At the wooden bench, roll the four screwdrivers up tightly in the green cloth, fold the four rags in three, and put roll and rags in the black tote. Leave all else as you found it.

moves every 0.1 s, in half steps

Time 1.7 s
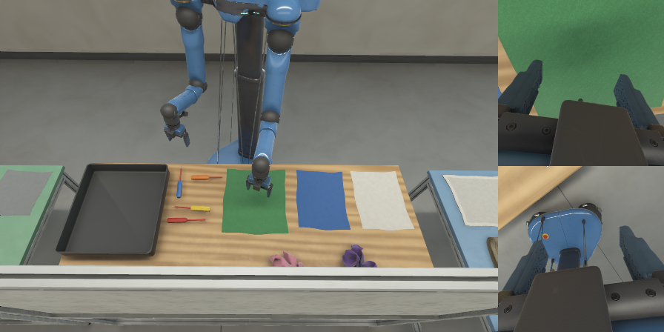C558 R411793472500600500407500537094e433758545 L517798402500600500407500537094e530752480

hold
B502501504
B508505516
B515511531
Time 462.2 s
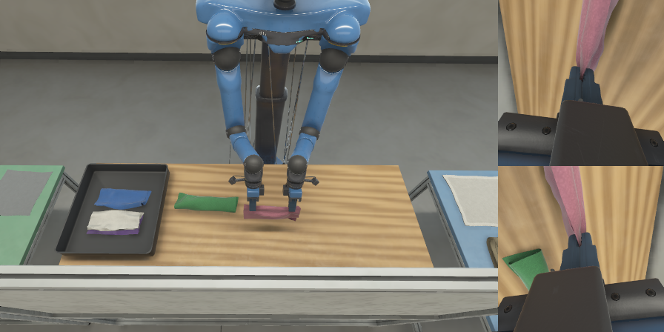C558 R509777369500591458500458409004e488758463 L551777369500591458500542591005e578758461

R500500500
hold
hold
hold
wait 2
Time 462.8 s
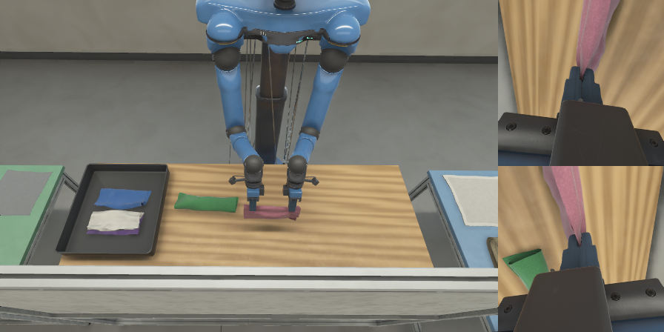C558 R509777369500591458500458409004e488758463 L552777369500591458500542591005e578758461

hold
B500499500
B500496500
B499491500
B499486500
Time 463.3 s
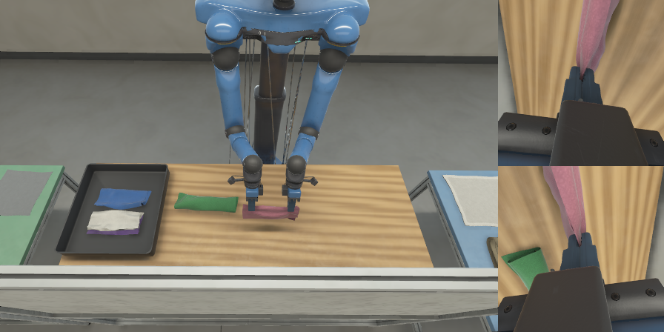C558 R507777369500591458500458409004e486758463 L550777369499591458500542591005e576758461

B499482500
B499478500
B498474500
B498470500
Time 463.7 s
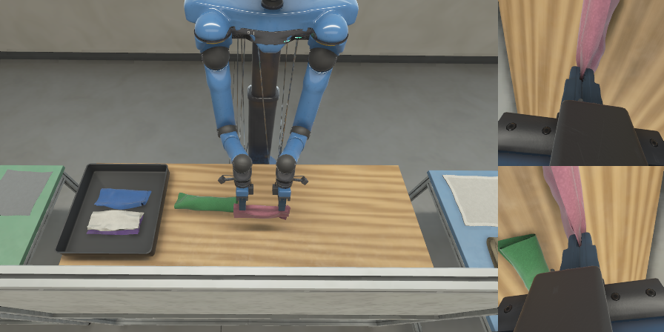C558 R496777370500591458500458409004e477758463 L539777370500591458500542591005e566758462

B498467500
B497463500
B497460500
B497456500
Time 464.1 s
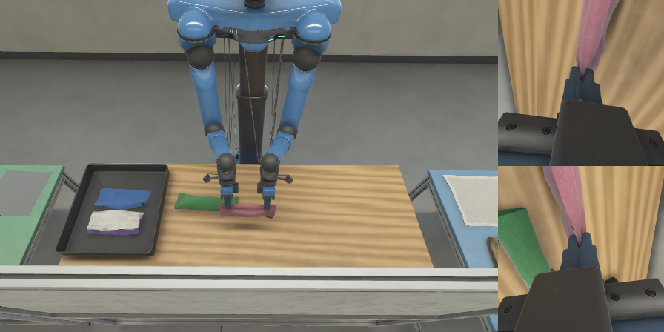C558 R480777371500591458500458409004e461758465 L522777371500591458500542591005e550758463

B497453499
B497450499
B497448500
B496445500
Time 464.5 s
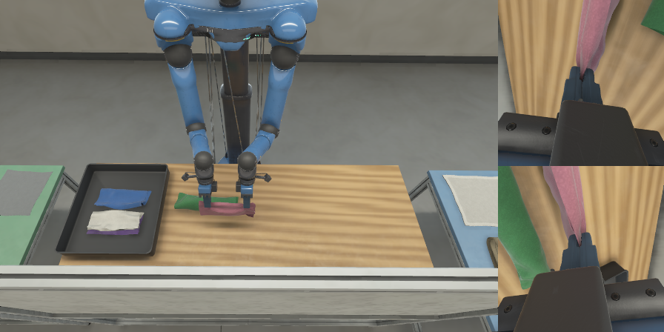C558 R457777373500591458499458409004e439758466 L499777373500591458500542591005e529758465

B496444500
B496442500
B496441500
B496440500
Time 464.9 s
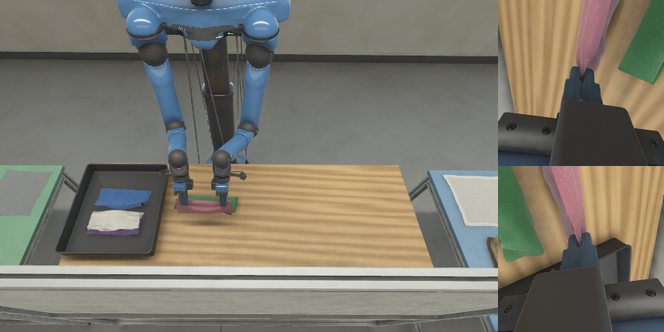C558 R431777375500591458499458409004e414758468 L473777375500591458500542591005e503758467

B496439500
B496438500
B496438500
B496439500
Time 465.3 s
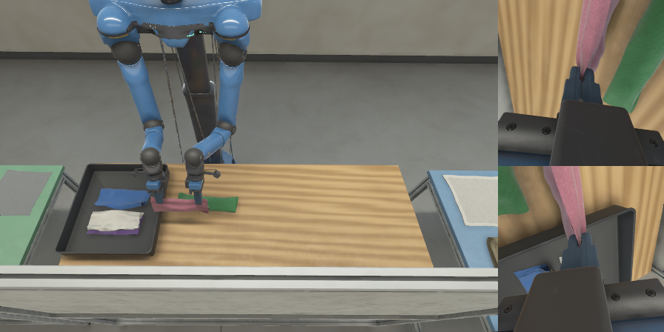C558 R403777377500591458499458409004e386758470 L446777377500591458500542591005e476758469

B496440499
B496440499
B496442500
B496443500
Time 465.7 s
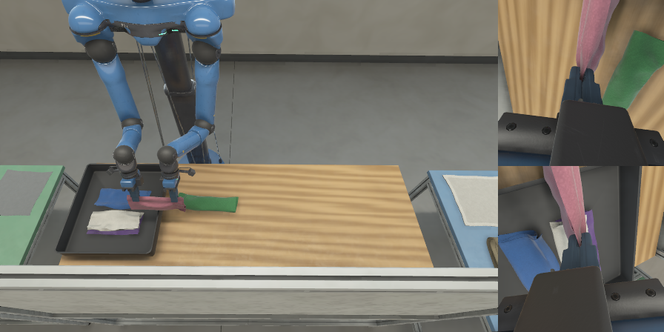C558 R377777379500591458499458409004e360758472 L420777379500591458500542591005e449758471

B496445500
B496447500
B497449500
B497452500
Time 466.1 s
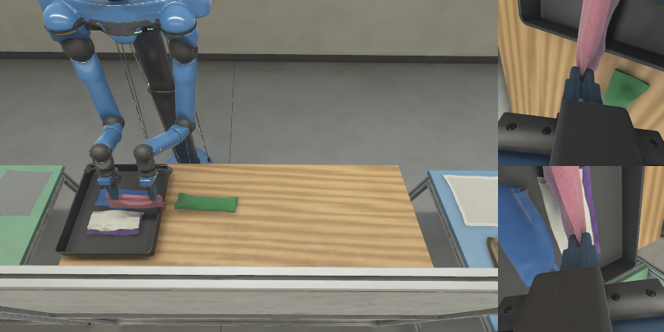C558 R354777381500591458499458409004e336758474 L396777381500591458500542591005e426758472

B497455500
B497458500
B497461500
B498465500
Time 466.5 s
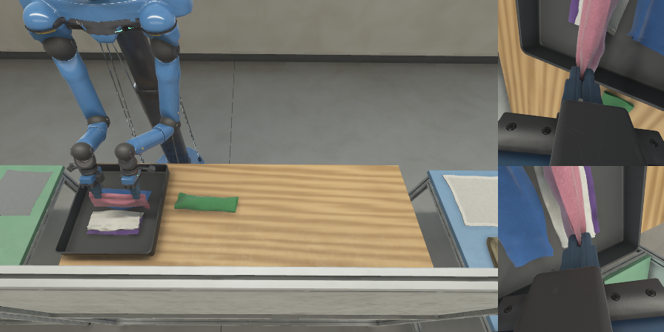C558 R335777382500591458499458409004e317758476 L378777382500591458500542591005e407758474

B498469500
B498472500
B498476500
B499481500
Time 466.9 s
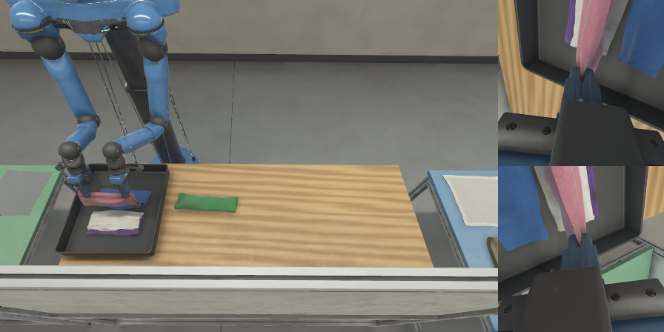C558 R324777383500591458499458409004e305758477 L366777383500591458500542591005e394758475

B499485500
B499489500
B500494500
hold
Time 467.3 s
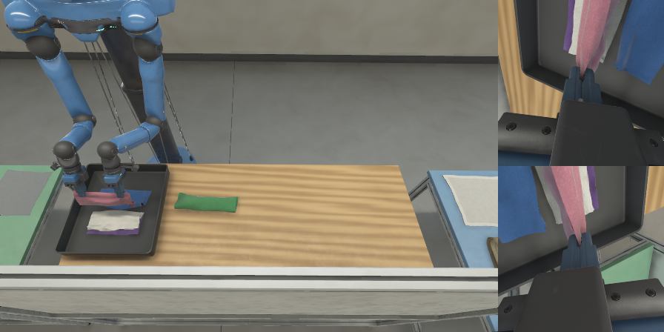C558 R320777383500591458499458409004e300758477 L362777383500591458500542591005e389758475

hold
hold
hold
hold
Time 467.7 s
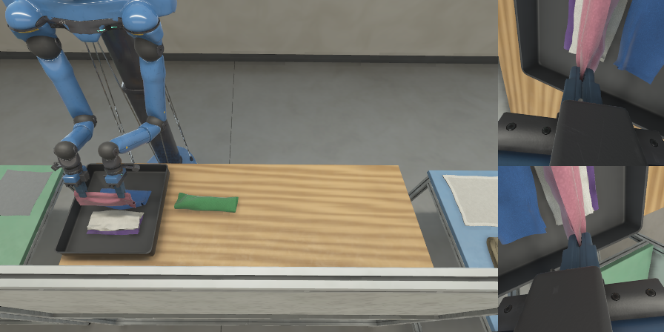C558 R321777383500591458499458409004e300758477 L363777383500591458500542591005e389758475

hold
R500510500502500500500 L500510500502500500500
R506524500504500500500 L506524500504500500500
R510542498506500500500 L510542500506500500500
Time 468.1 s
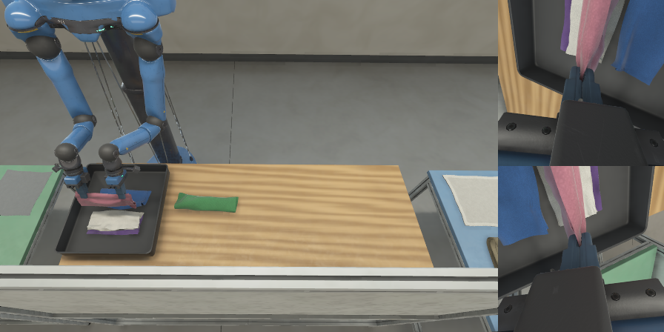C558 R321781383500592460499460408004e300758477 L363781383500592460500540592005e389758475

R510558498508500500500 L512558500508500500500
R508560500510500500500 L508560500510500500500
R504554504512498500500 L504554502512500500500
R500548510514498500500 L502548508514500500500
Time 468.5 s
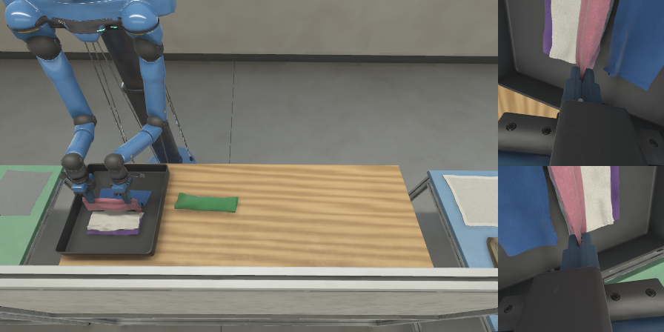C558 R322794383500595469500469405004e300758476 L365794383500595468500532595005e390758475

R498544516514500500500 L500542514514500500500
R498540520514500500500 L500538520516500500500
R500536522516500500500 L500536524516500500500
R500532526518500502500 L500534526516500500500
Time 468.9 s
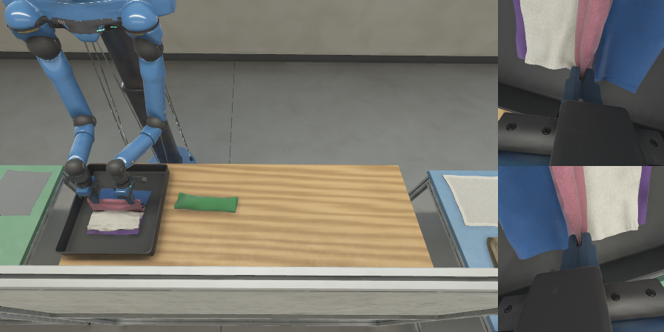C558 R322803388501598480500480402004e300758476 L365802388500598480501520598005e390758474

R500530528518500502500 L500532528518500500500
R500528530518500500500 L500528530518500500500
R498526532516500500500 L500526532518500500500
R498522534516500500500 L500522534516500500500
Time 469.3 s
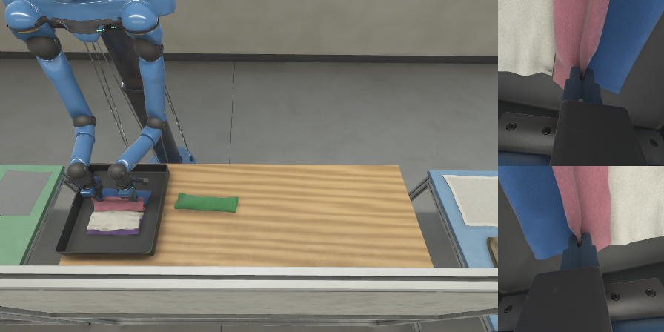C558 R322809394500600492500492400004e300758475 L365809394500600493501507600005e390757474

R500520534518500500500 L500520534516500500500
R500518534518500500500 L500518534516500500500
R500516532516500500500 L500516532516500500500
R500512526512500500500 L500510526512500500500
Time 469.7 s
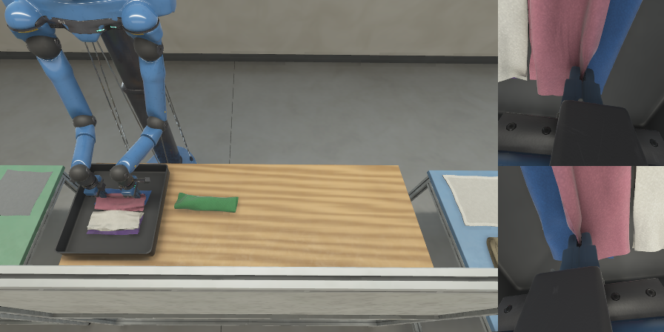C558 R322813401500600505500505400004e300758475 L365813401500600504500496600005e390758475

R498504516508500500500 L500504516508500500500
R498500508 L500502508
R500500502
hold
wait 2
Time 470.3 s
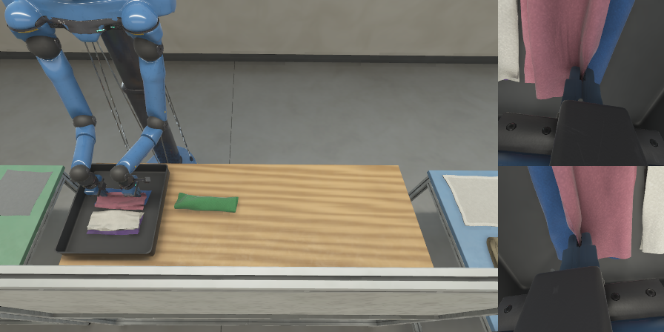C558 R322813403500600507500507400004e300758476 L365813403500600507500493600005e390758475

R500500504500500500514 L500500504500500500513
R500500508500500500524 L500500508500500500523
R500500512 L500500512
R498500516500500500534 L500500516500500498533
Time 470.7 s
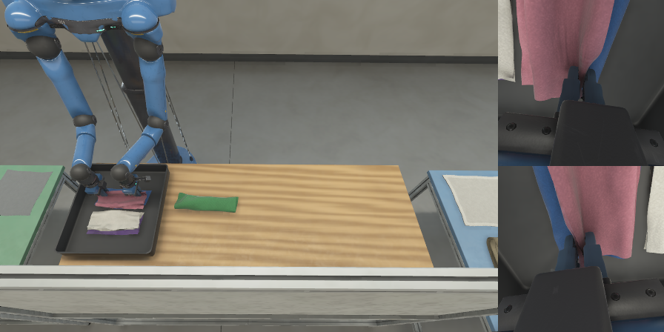C558 R322813405501600507500507400020e300758477 L365813405500600507500493600015e391758476

R500502518 L500500518
R500502520 L500502520
R500502520 L500502520
R500500520 L500502522
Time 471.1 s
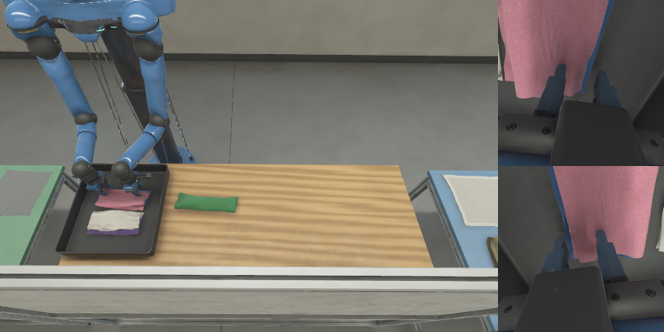C558 R322814409501600507500507400038e299759481 L365814409500600506500493600038e392759480

R500500522 L500502522
R500502520 L500502518
R500502510 L500500510
hold
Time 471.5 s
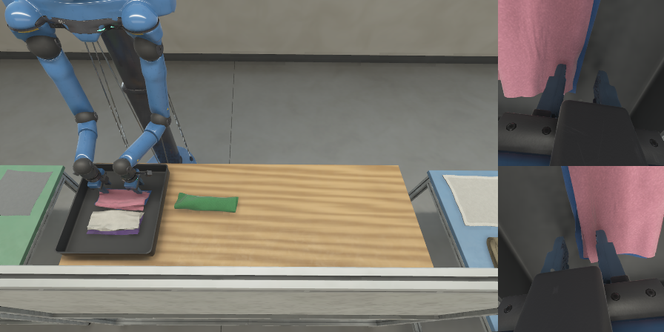C558 R322814412501600507500507400038e298760484 L365814412500600506500494600038e393760483

R500500500
hold
hold
hold
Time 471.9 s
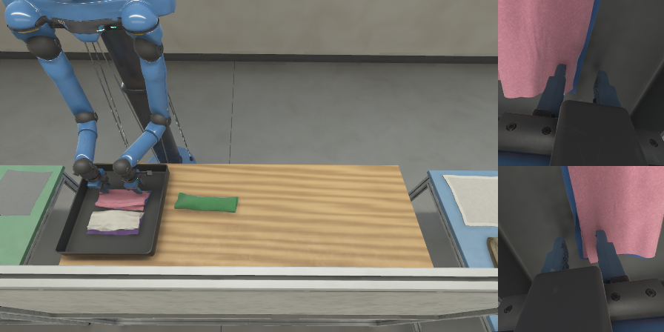C558 R322814412501600507500507400038e298760484 L365814412500600507500493600038e393760483

R500496502498500502500 L500496502
R500492500496500502500 L500492500498500502500
R500484500494500500500 L500482500494500502500
R500472500490502500530 L500470500490498500531
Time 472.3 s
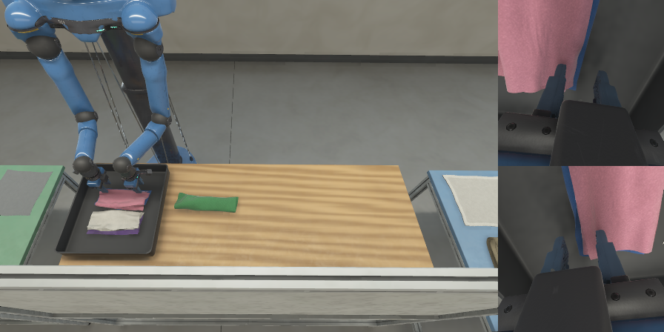C558 R322812412500600503500503400038e298761485 L365811412500600504500496600038e393760484

R502456494486502500500 L496456494486498500500
R504446486484500500540 L492446484482500500540
R508442472484500500540 L488442472482500500540
R512442458484500500540 L484442458484500500540
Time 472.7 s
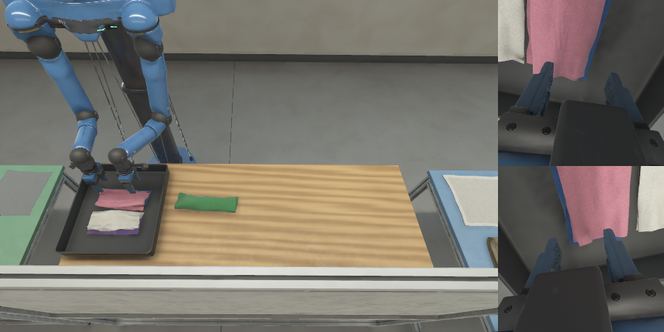C558 R323800408500600491499491400063e298761487 L363799408499600491500509600075e393761485

R513448448486500500538 L479450446486500500526
R515458442488500500500 L479458442490500500500
R511474454492500500500 L483472454494500500500
R508484470 L488486470496500500500
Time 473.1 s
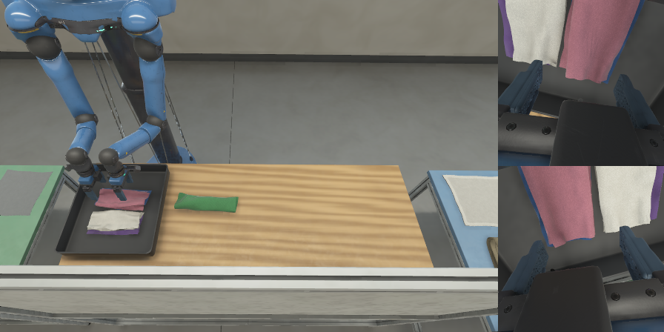C558 R326792397500599484499484401094e301759479 L359792397500599484500516599093e389758477

R504492488498500500500 L494494488496500500500
hold
hold
R500500500
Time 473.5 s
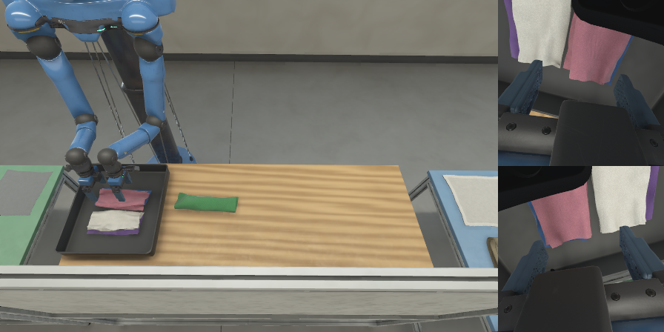C558 R327791396500599483499483401094e301758478 L359791396499598483500517598093e389758476

B500501500
L500500498 B500504500
B500511500
B500518500
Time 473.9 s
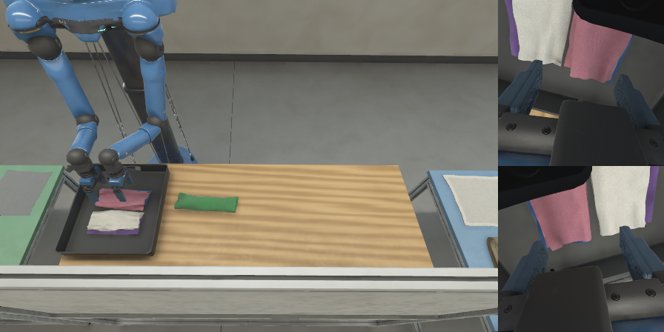C558 R329792396500599483499483401094e303758478 L361791396500599483500517599093e391758476

B500526500
B500533501
B500539501
B500544500
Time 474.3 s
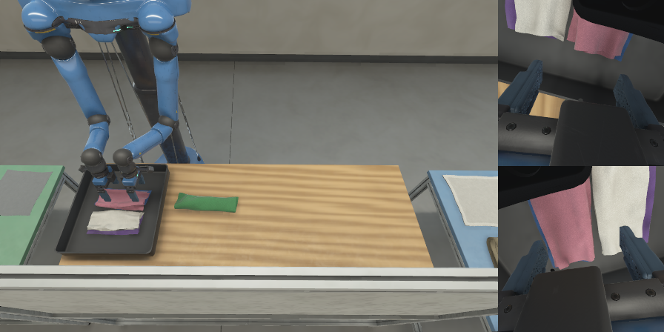C558 R345791396500599483500483401094e317758477 L377791396500599483499517599093e404758476

B500549500
B500553501
B500557501
B500559500
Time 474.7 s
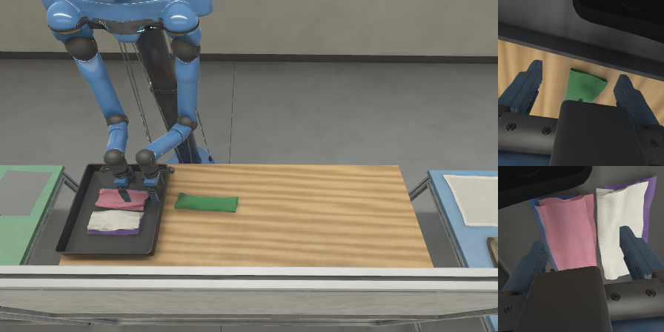C558 R369791396500599483500483401094e340758477 L401791396500599483499517599093e428758476

B500560500
B499560501
B499560501
B500559500
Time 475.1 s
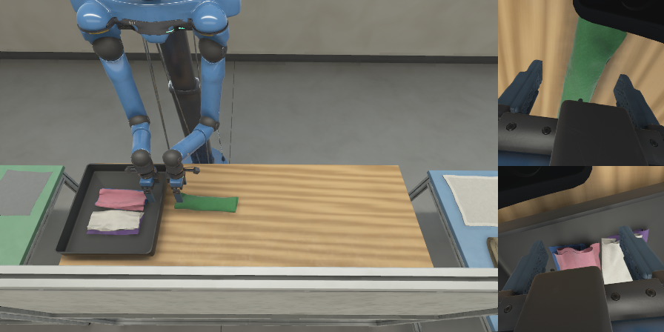C558 R396791396500599483500483401094e367758477 L428791396500599483499517599093e455758476

B500556500
B500552501
B500548501
B500544500
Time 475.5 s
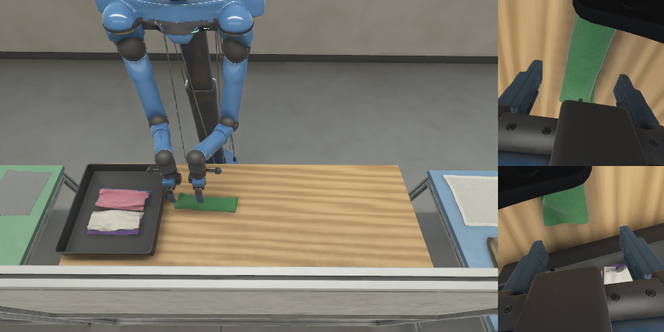C558 R419791395499599483500483401094e391758477 L451791395499599483499517599093e478758476

B500539500
B500532501
B500525501
B500517500
